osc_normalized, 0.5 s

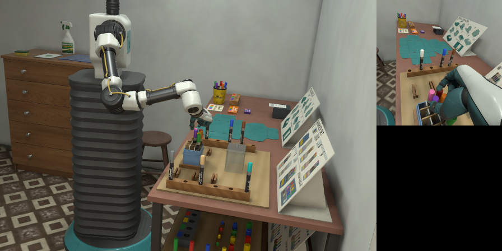R 431 -293 188, -21 42 -88, 74 66 13, 13, tips 16 28 125, 16 68 126, 7 44 64, -10 42 57, -22 41 52. Base. Camera 411 -1879 731, -1 95 -32, 100 3 7

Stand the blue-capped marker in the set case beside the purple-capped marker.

[0.458, 0.494, 0.054, 0.025, -0.013, 0.013, 0.68, 0.000, 0.000, 0.000, -0.006, -0.002, -0.001, 0.000, -0.001, 0.042, 0.001, -0.002, 0.027, 0.003, -0.007, 0.027, 0.000, 0.000, 0.000]
